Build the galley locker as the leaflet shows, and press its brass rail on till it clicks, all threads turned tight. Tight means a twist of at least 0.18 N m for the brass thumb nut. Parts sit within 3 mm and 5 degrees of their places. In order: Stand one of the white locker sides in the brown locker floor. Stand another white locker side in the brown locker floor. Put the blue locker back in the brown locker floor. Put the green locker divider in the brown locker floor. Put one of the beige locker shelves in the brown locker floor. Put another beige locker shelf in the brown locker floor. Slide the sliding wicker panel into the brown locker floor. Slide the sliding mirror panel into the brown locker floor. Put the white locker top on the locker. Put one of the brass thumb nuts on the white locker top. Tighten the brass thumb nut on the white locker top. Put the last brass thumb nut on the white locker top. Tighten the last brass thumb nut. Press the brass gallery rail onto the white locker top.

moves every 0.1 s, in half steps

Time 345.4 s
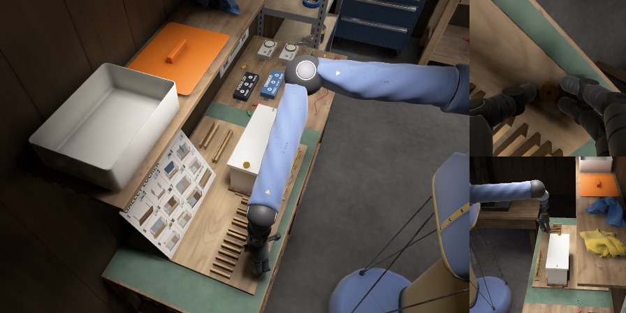C552 R509824377501600500531500405029t500473676i515526678m485525678e543673456

hold
Rt500504501i500495500m500496501
hold
Rt500505500i500494500m500495500
Rt500506500i500494500m500494500
Rt500506500i500494500m500493500
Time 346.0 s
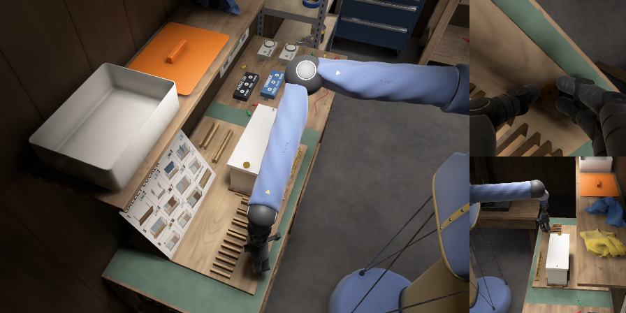C552 R509824377501600500531500405019t500478677i515520678m485521679e543673456

Rt500500499i500499500m500494500
Rt500503499i500497499m500497499
Rt500508497i500494497m500495497
Rt500512496i500492497m500493497
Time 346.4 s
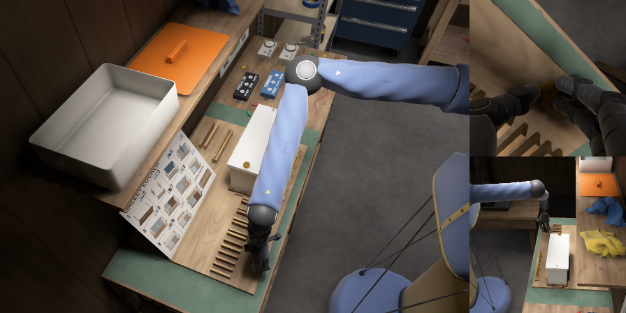C552 R509824377501600500531500405017t500479677i515519678m485519679e543673456

Rt500512496i500492497m500492497
R502500498
Ri500492497
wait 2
R502500496
hold
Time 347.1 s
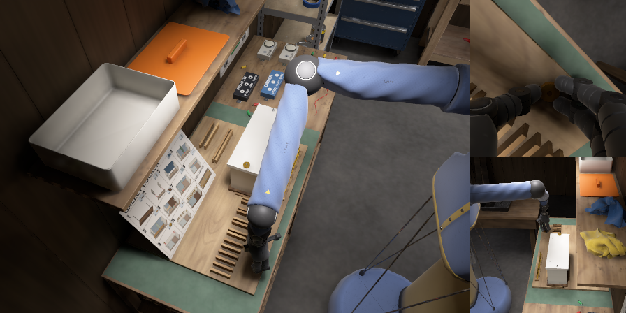C552 R509824377501600501531501405015t500480677i515518678m485518678e543673456

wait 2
R502492496
R502484496
R502478498
R502476498
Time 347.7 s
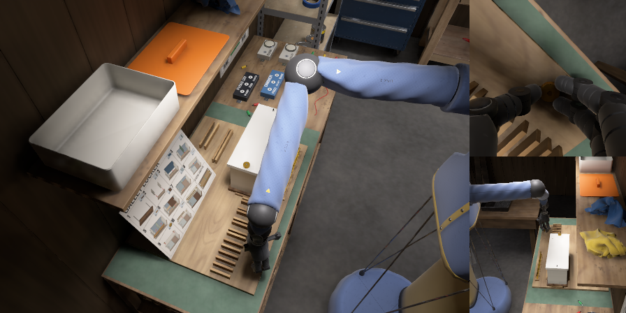C552 R510822377501600501531500405015t500480677i515518678m485518678e544671457

R502476498
R500480498
R500486498
hold
